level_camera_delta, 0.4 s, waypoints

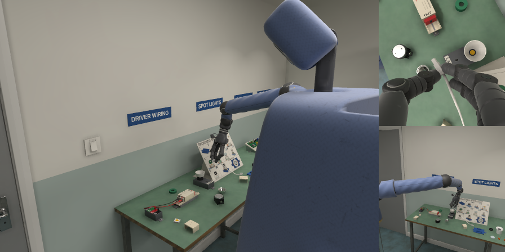R 160 585 1574, -29 93 -21, -36 10 93, 7, tips 0 -12 175, 15 8 176, -15 25 178. Base. Camera 1584, 0 22 98, 100 2 0

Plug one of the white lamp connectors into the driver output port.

R450562466503502488493t500511495i500480490m500499500 B500500500
